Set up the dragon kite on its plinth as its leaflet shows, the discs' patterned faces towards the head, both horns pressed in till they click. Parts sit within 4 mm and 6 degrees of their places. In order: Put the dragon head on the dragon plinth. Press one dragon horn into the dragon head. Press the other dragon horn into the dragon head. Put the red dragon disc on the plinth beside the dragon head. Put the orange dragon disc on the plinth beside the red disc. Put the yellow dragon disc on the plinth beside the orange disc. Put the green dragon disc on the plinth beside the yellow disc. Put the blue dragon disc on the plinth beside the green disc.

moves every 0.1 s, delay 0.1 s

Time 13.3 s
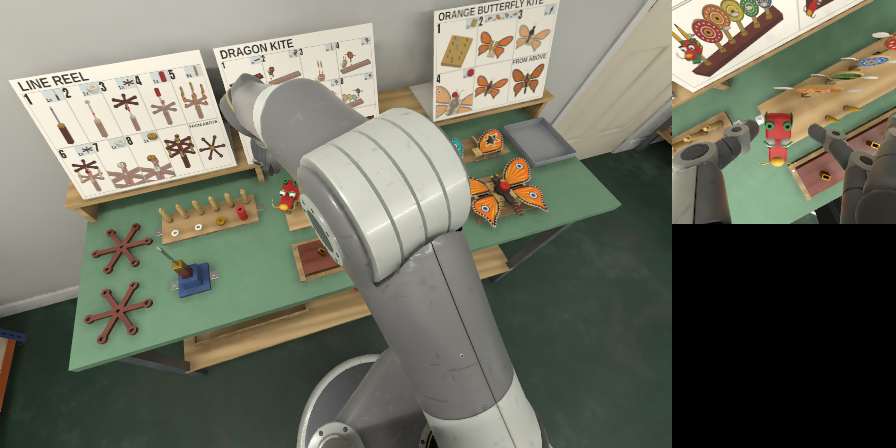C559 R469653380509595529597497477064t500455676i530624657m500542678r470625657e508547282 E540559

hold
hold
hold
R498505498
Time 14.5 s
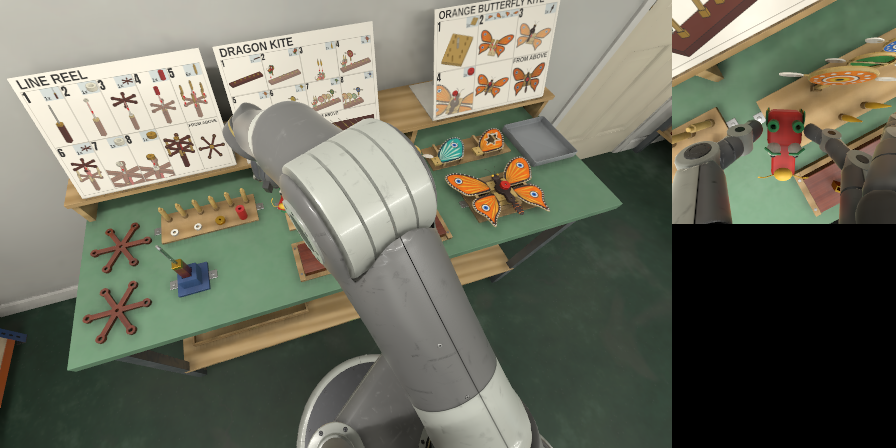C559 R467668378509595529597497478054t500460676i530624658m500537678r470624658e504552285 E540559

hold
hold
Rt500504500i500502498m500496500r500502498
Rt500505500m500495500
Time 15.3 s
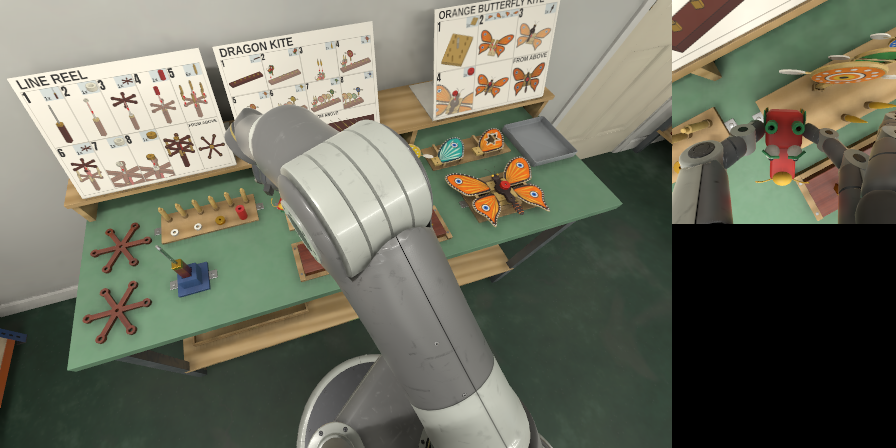C559 R467669378509595529597497478045t500464676i530622659m500533678r470622659e504552285 E540559

Rt500501500m500498500
Rt500506498i500501499m500489497r500501499
Rt500513496i500497502m500478493r500497502
Rt500517494i500493506m500472490r500493506
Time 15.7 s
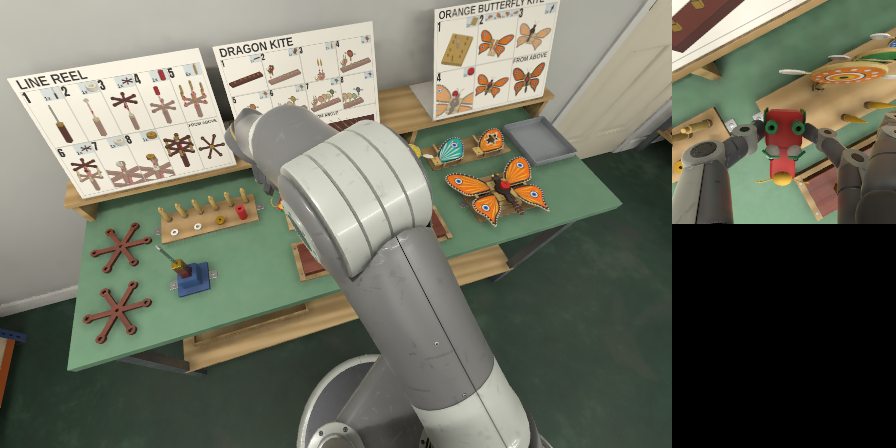C559 R467669378509595529597497478041t500466676i530620661m500531678r470620661e504552285 E540559

Rt500517495i500492506m500474491r500492506
Rt500518495i500494505m500473491r500494505
R500500500t500517495i500495504r500495504
Ri500494504r500494504
Ri500496503r500496503
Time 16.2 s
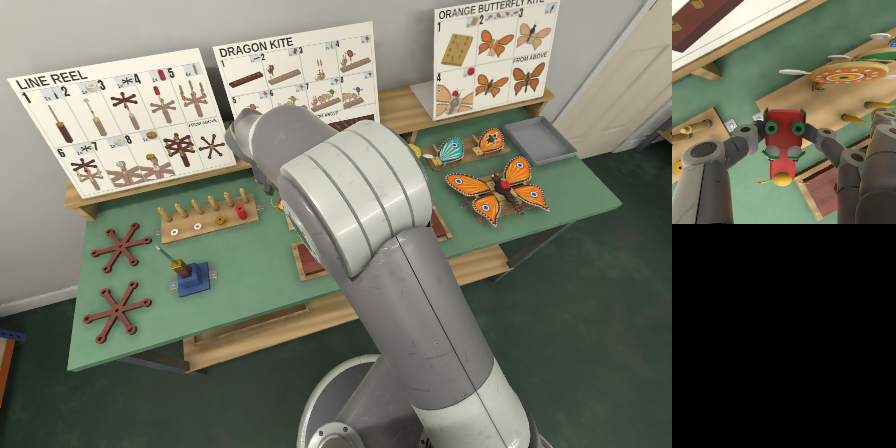C559 R467669378509595529597497478040t500467675i530611668m500530678r470611668e504552285 E540559

R500499500
R500494500
R501488499
R503479494500501500500
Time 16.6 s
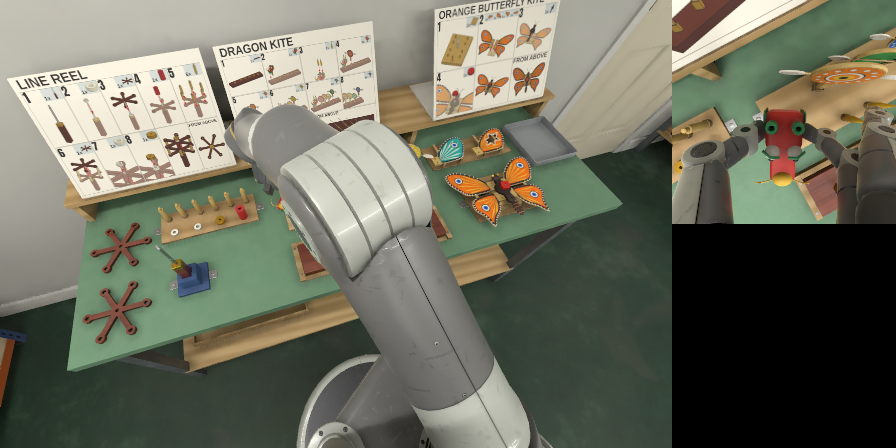C559 R467668378509595529598497478040t500467675i530607671m500530678r470607671e504551284 E540559

R507473486500503500500
R515477472499506501500
R522485460498509501500
R525491455498510500500
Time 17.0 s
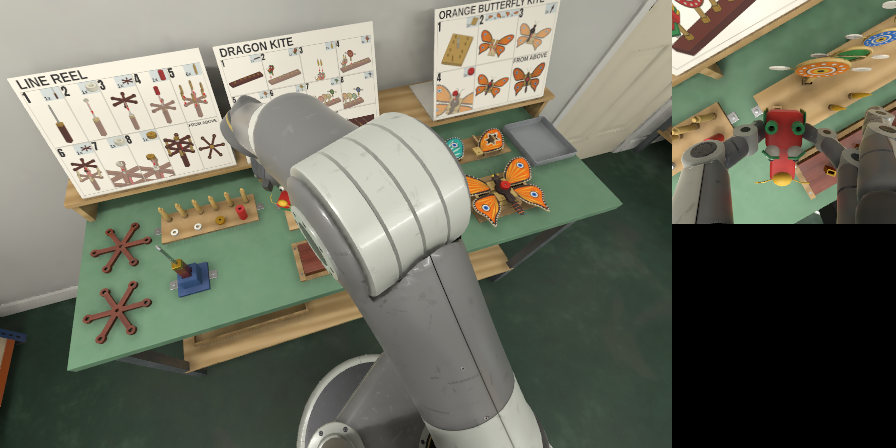C559 R472658369510595528596499471040t500467675i530607671m500530678r470607671e510541274 E540559

R525495454498510500500
R525498455498510500500
R525499457497510500500
R520502463497509500500
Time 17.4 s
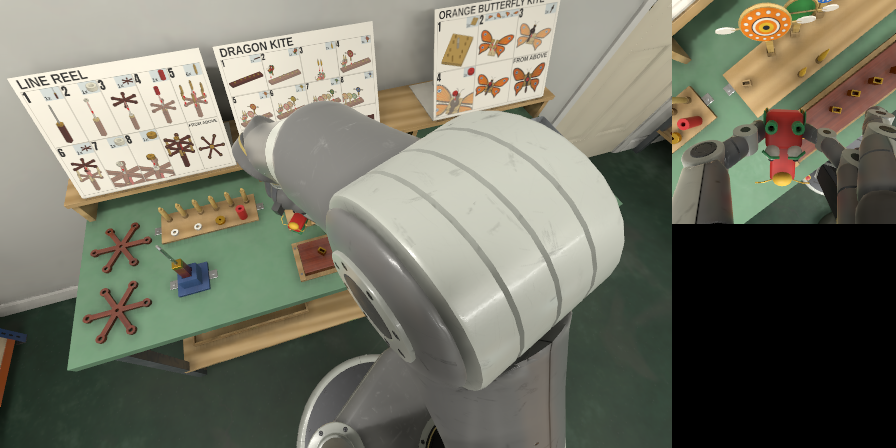C559 R483656349513596525590499457040t500467675i530607671m500530678r470607671e517532262 E540559

R516505471498507499500
R510508483499504499500
R504509493
R501506498499501499500
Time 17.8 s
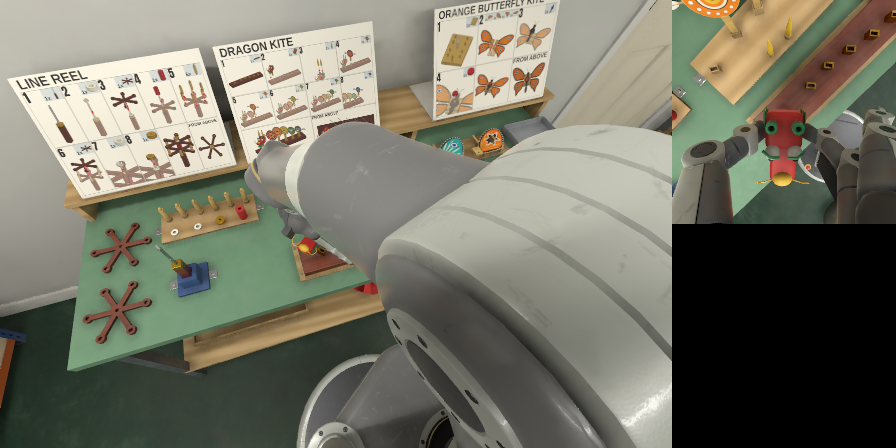C559 R489658338515596522586498450040t500467675i530607671m500530678r470607671e520530258 E540559

hold
R500500500
hold
hold
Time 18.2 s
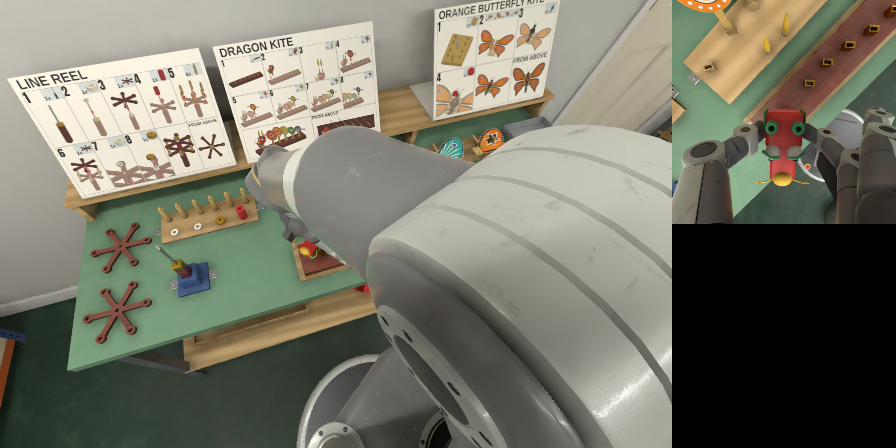C559 R489659338515597521586497449040t500467675i530607671m500530678r470607671e519530259 E540559

R500501500
R500503499500500501500
R501504500
R501504500
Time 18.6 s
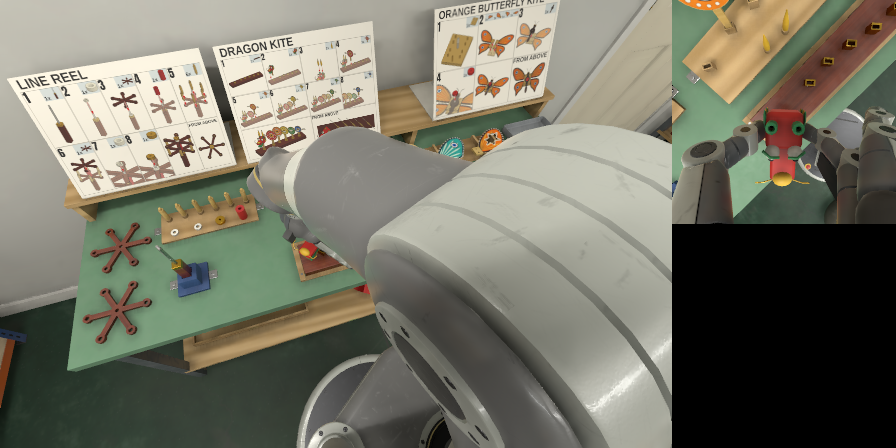C559 R489660338515597521586498449040t500467675i530607671m500530678r470607671e519530259 E540559

R500505499
R500505499
R500505500
R500505500
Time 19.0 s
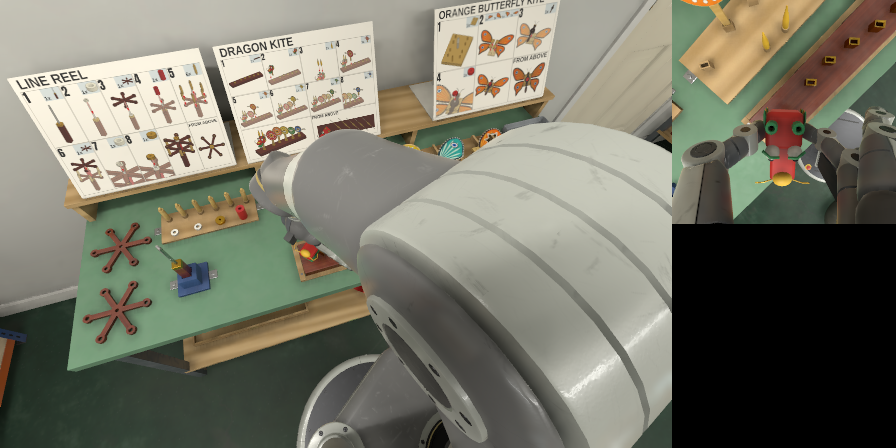C559 R489663338515597521586498449040t500467675i530607671m500530678r470607671e518531260 E540559

R500504500
R500504500
R500505500
R500505499
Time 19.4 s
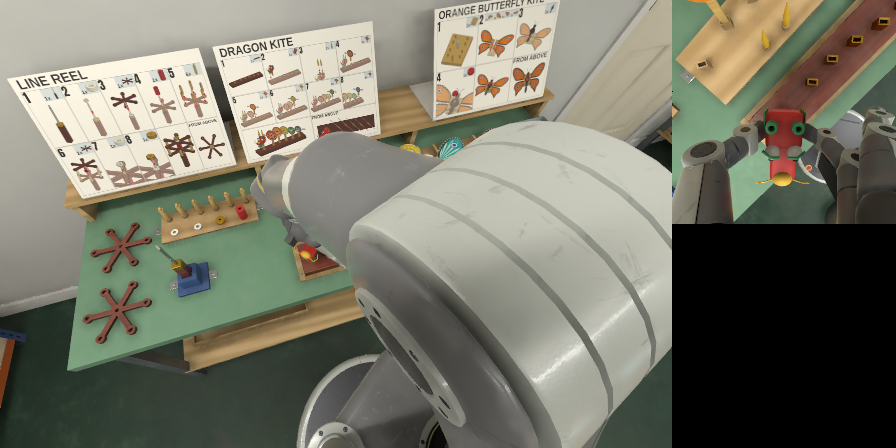C559 R489665338515597521586498449040t500467675i530607671m500530678r470607671e517532261 E540559

R500504499
R501503500
R501502500
hold
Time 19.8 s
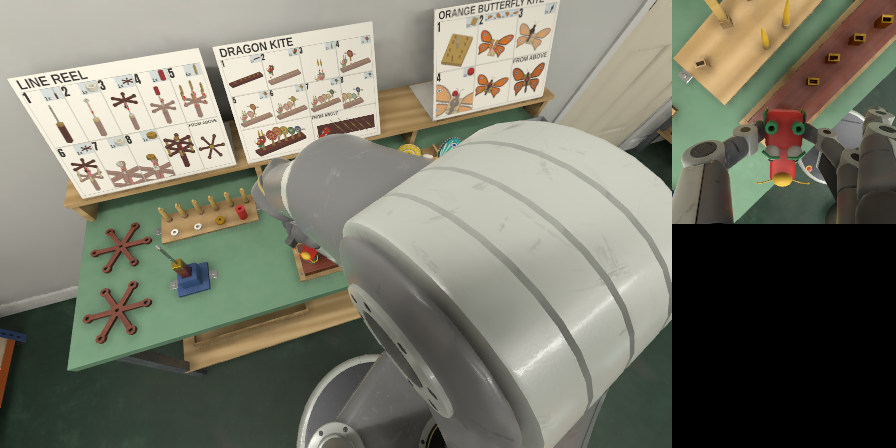C559 R489666338515597521586498449040t500467675i530607671m500530678r470607671e516532261 E540559

hold
Rt500509498m500486496
Rt500501500m500499500
R500501500t500498500m500501500
R500500500t500497500m500502500
Rt500496500m500503500
R501499500t500492500i500505497m500508500r500505497
R501494500t500492500i500507495m500508500r500511492
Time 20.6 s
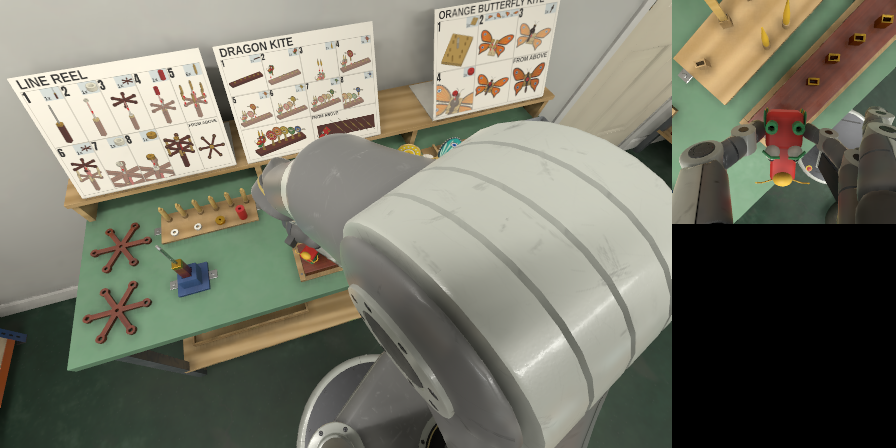C559 R489666338515597521586498449047t500464675i530607671m500534678r470607671e516532261 E540559

R500487499t500494500i500507495m500506500r500511492
R500477500i500508494m500502500r500512491
R501470504500499500500t500504500i500512490m500495500r500509492
R506481521502493499500t500511500m500488500
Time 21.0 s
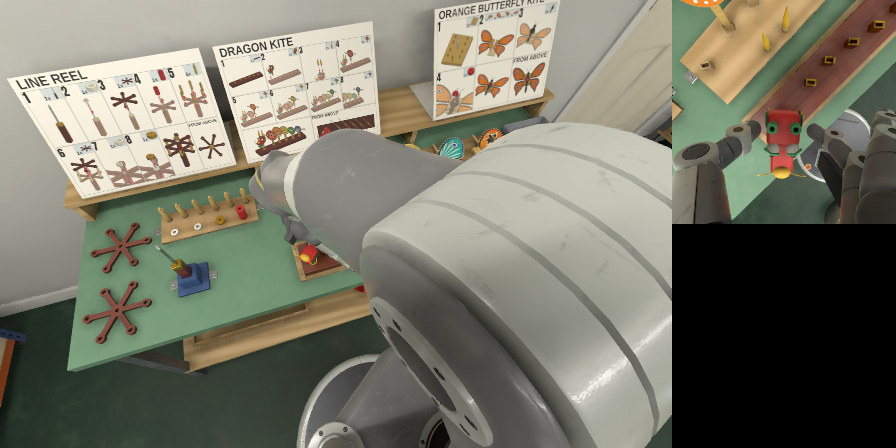C559 R489658338514597521586498449060t500458675i530616665m500540678r470619662e521529258 E540559

R512499538503486498500m500488500
R514513546503483497500t500511500m500488500r500504496
R513518546504484497500t500502500m500497499
R513520543505485498500t500507499i500497503m500489497r500502498
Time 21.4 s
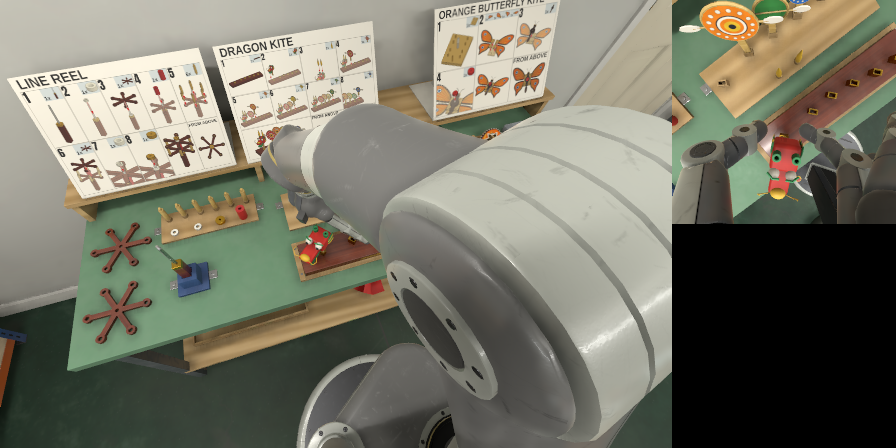C559 R493658352513595527594497465038t500468675i530624657m500529678r470620661e520531264 E540559

R512521540505485498500t500504500i500500499m500498500r500505496
R510520532504488498500t500506499i500498501m500491498r500503497
R507518524503492498500t500501501i500502498m500502502r500505495
R504516513502495499500t500503500i500501500m500495499r500503497
